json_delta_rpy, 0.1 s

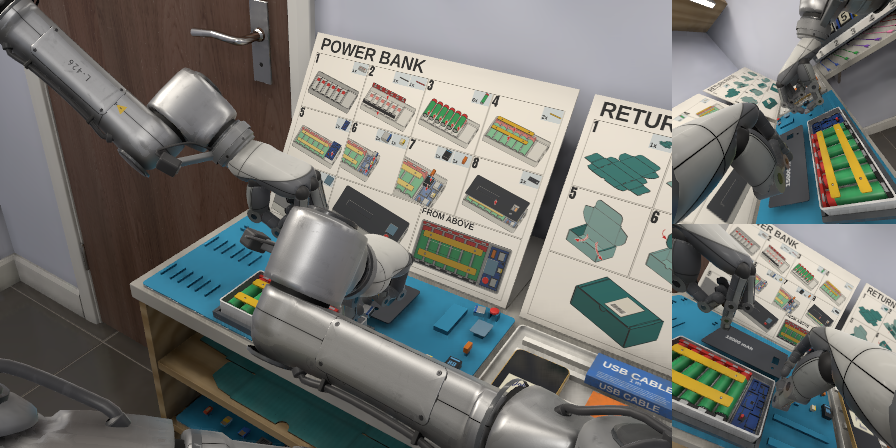R 608 -94 62, 17 16 -97, 98 1 18, 0, tips 18 39 123, 19 62 124, 7 48 70, -11 45 62. L 641 33 81, 8 -25 -96, -30 92 -26, 0, tips 22 -47 87, 19 -51 134, 6 -47 80, -11 -43 72. Base. Camera 65 -489 604, 66 53 -53, 63 -78 0

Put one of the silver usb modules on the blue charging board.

{"right": {"position": {"x": -1.5, "y": 5.8, "z": -6.9}, "rotation": {"roll": 0.2, "pitch": -0.9, "yaw": -0.3}}}
